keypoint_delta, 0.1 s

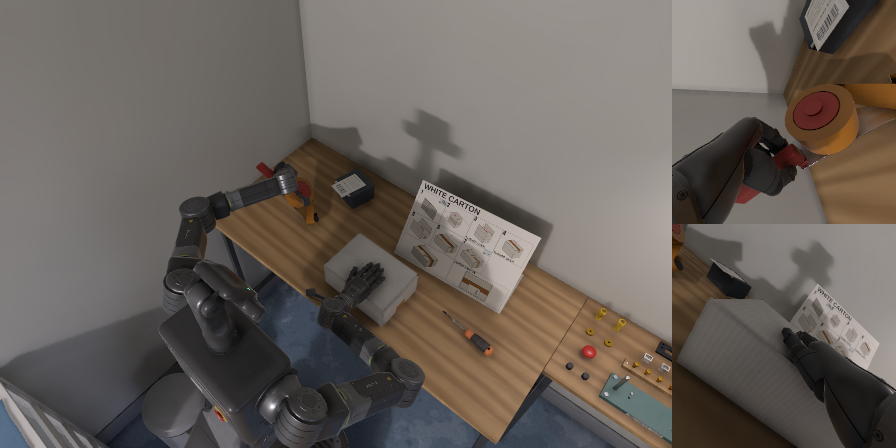R 35 1423 837, 26 91 34, 54 -42 72, 31, tips 58 103 74, 27 143 97, 4 153 102, -18 145 97, -40 123 86. L -256 1317 1248, -57 76 31, -48 0 -88, 16, tips 17 -31 123, 22 -63 126, 4 -62 124, -13 -60 122, -27 -60 109. Base. Camera 2273, -3 78 62, 100 3 0

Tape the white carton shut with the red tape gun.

R503505502497500496493506491t498501500i499497504m500496505r500500501l500498502 L536452482482471526468471500t500473490i499519493m500504498r501505498l500502500 B500500500
